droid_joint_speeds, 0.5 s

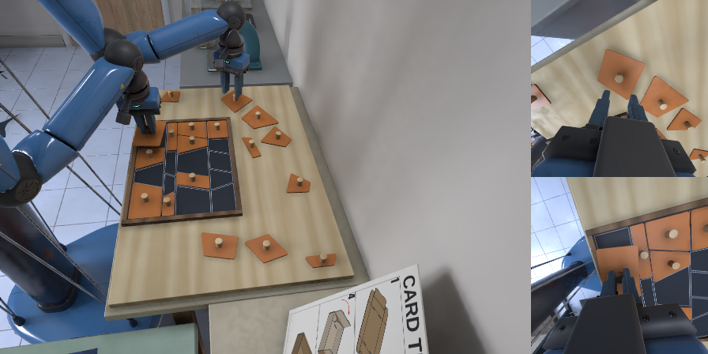R joints -54 3 110 5 -104 -32, 298 116 83, 1 17 -98, 100 -5 0, 14. L joints 8 18 89 0 -107 46, 535 282 76, 0 0 -100, 81 -58 0, 35. Torso joints 732. Base. Camera 473 -619 682, 14 66 -74, 99 -14 6

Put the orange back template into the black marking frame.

[-0.06, 0.12, -0.19, 0.02, 0.05, -0.14, 1.00, 0.10, 0.07, -0.14, 0.01, 0.08, 0.04, 0.63, 0.000, 0.000, 0.000, 0.000]
